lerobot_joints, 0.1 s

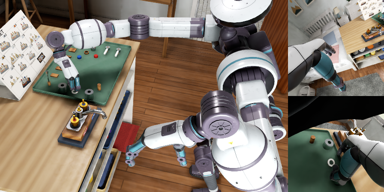R joints 116 8 -78 40 113 -94 -93, 874 38 883, 0 -1 -100, -59 80 -1, 25, tips 24 27 133, 25 90 135, 8 54 93. L joints 15 78 72 104 87 -108 3, 451 679 1229, 1 0 -100, -100 0 -1, 119, tips 21 14 152, 30 -130 154, 6 -130 154. Torso joints 351. Camera 505 1171 1927, 0 -73 -68, -100 -6 6
{"right_j1.pos": 115.6, "right_j2.pos": 7.7, "right_j3.pos": -77.8, "right_j4.pos": 39.9, "right_j5.pos": 113.4, "right_j6.pos": -94.4, "right_j7.pos": -93.2, "right_grip.pos": 21, "right_thumb_x.pos": 24.1, "right_thumb_y.pos": 27.1, "right_thumb_z.pos": 133.4, "right_index_x.pos": 24.9, "right_index_y.pos": 89.5, "right_index_z.pos": 135.0, "right_middle_x.pos": 8.2, "right_middle_y.pos": 54.4, "right_middle_z.pos": 93.1, "left_j1.pos": 15.2, "left_j2.pos": 78.1, "left_j3.pos": 72.0, "left_j4.pos": 104.1, "left_j5.pos": 87.4, "left_j6.pos": -107.6, "left_j7.pos": 3.1, "left_grip.pos": 100, "left_thumb_x.pos": 21.4, "left_thumb_y.pos": 13.5, "left_thumb_z.pos": 151.9, "left_index_x.pos": 29.9, "left_index_y.pos": -129.6, "left_index_z.pos": 153.6, "left_middle_x.pos": 5.8, "left_middle_y.pos": -130.1, "left_middle_z.pos": 154.5, "t1.pos": 350.7}

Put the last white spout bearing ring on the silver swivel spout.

{"right_j1.pos": 115.1, "right_j2.pos": 8.1, "right_j3.pos": -77.7, "right_j4.pos": 40.7, "right_j5.pos": 113.2, "right_j6.pos": -94.0, "right_j7.pos": -93.0, "right_grip.pos": 20, "right_thumb_x.pos": 23.7, "right_thumb_y.pos": 26.4, "right_thumb_z.pos": 133.4, "right_index_x.pos": 24.9, "right_index_y.pos": 89.2, "right_index_z.pos": 135.0, "right_middle_x.pos": 9.0, "right_middle_y.pos": 54.6, "right_middle_z.pos": 92.8, "left_j1.pos": 15.2, "left_j2.pos": 78.1, "left_j3.pos": 72.0, "left_j4.pos": 104.1, "left_j5.pos": 87.4, "left_j6.pos": -107.6, "left_j7.pos": 3.1, "left_grip.pos": 100, "left_thumb_x.pos": 21.4, "left_thumb_y.pos": 13.5, "left_thumb_z.pos": 151.9, "left_index_x.pos": 29.9, "left_index_y.pos": -129.6, "left_index_z.pos": 153.6, "left_middle_x.pos": 5.8, "left_middle_y.pos": -130.1, "left_middle_z.pos": 154.5, "t1.pos": 350.7}
